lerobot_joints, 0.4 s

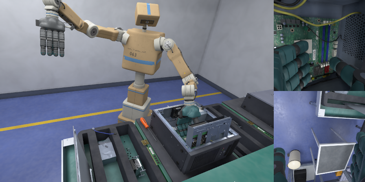R joints 94 30 31 -154 110 132, 751 -281 605, 28 9 -96, 61 75 25, 156, tips 0 -96 181, 43 93 184, 14 93 184, -14 93 184, -43 93 184. L joints 21 46 86 26 -88 -133, 584 577 213, 33 32 -89, 61 65 46, 46, tips 0 37 180, 43 -34 183, 14 -34 183, -14 -34 183, -43 -34 183. Torso joints 572. Camera 1391 484 885, -82 -30 -49, -38 92 9
{"right_j1.pos": 94.4, "right_j2.pos": 29.8, "right_j3.pos": 30.8, "right_j4.pos": -154.4, "right_j5.pos": 109.8, "right_j6.pos": 132.3, "right_grip.pos": 100, "right_thumb_x.pos": 0.0, "right_thumb_y.pos": -95.9, "right_thumb_z.pos": 180.6, "right_index_x.pos": 42.7, "right_index_y.pos": 92.9, "right_index_z.pos": 183.7, "right_middle_x.pos": 14.2, "right_middle_y.pos": 92.9, "right_middle_z.pos": 183.7, "right_ring_x.pos": -14.2, "right_ring_y.pos": 92.9, "right_ring_z.pos": 183.7, "right_little_x.pos": -42.7, "right_little_y.pos": 92.9, "right_little_z.pos": 183.7, "left_j1.pos": 21.4, "left_j2.pos": 45.8, "left_j3.pos": 85.7, "left_j4.pos": 26.0, "left_j5.pos": -87.7, "left_j6.pos": -132.5, "left_grip.pos": 29, "left_thumb_x.pos": 0.0, "left_thumb_y.pos": 37.1, "left_thumb_z.pos": 180.3, "left_index_x.pos": 42.7, "left_index_y.pos": -34.5, "left_index_z.pos": 183.4, "left_middle_x.pos": 14.2, "left_middle_y.pos": -34.5, "left_middle_z.pos": 183.4, "left_ring_x.pos": -14.2, "left_ring_y.pos": -34.5, "left_ring_z.pos": 183.4, "left_little_x.pos": -42.7, "left_little_y.pos": -34.5, "left_little_z.pos": 183.4, "t1.pos": 572.1}

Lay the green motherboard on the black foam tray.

{"right_j1.pos": 94.4, "right_j2.pos": 29.8, "right_j3.pos": 30.8, "right_j4.pos": -154.4, "right_j5.pos": 109.8, "right_j6.pos": 132.3, "right_grip.pos": 100, "right_thumb_x.pos": 0.0, "right_thumb_y.pos": -95.8, "right_thumb_z.pos": 180.6, "right_index_x.pos": 42.7, "right_index_y.pos": 92.8, "right_index_z.pos": 183.7, "right_middle_x.pos": 14.2, "right_middle_y.pos": 92.8, "right_middle_z.pos": 183.7, "right_ring_x.pos": -14.2, "right_ring_y.pos": 92.8, "right_ring_z.pos": 183.7, "right_little_x.pos": -42.7, "right_little_y.pos": 92.8, "right_little_z.pos": 183.7, "left_j1.pos": 24.7, "left_j2.pos": 46.4, "left_j3.pos": 83.4, "left_j4.pos": 40.0, "left_j5.pos": -101.4, "left_j6.pos": -132.1, "left_grip.pos": 29, "left_thumb_x.pos": 0.0, "left_thumb_y.pos": 37.3, "left_thumb_z.pos": 180.1, "left_index_x.pos": 42.7, "left_index_y.pos": -34.4, "left_index_z.pos": 183.4, "left_middle_x.pos": 14.2, "left_middle_y.pos": -34.4, "left_middle_z.pos": 183.4, "left_ring_x.pos": -14.2, "left_ring_y.pos": -34.4, "left_ring_z.pos": 183.4, "left_little_x.pos": -42.7, "left_little_y.pos": -34.4, "left_little_z.pos": 183.4, "t1.pos": 572.1}
